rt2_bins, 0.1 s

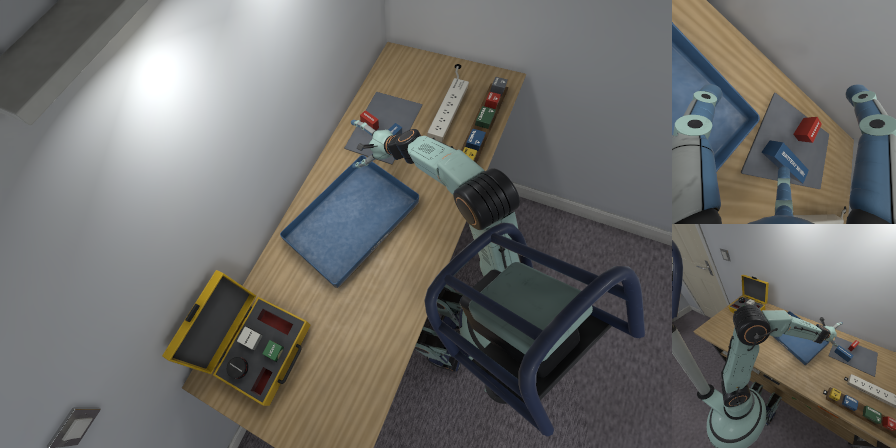R 530 -311 1002, 74 -25 -62, -4 -94 34, 142, tips 0 -82 147, 71 41 146, -71 41 146. Base. Camera 123 391 2085, 30 -33 -90, -89 -44 -14

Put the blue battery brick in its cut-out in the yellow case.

0 126 108 125 128 129 129 0 128 128 128 128 128 128 128 128 128 128 128 128
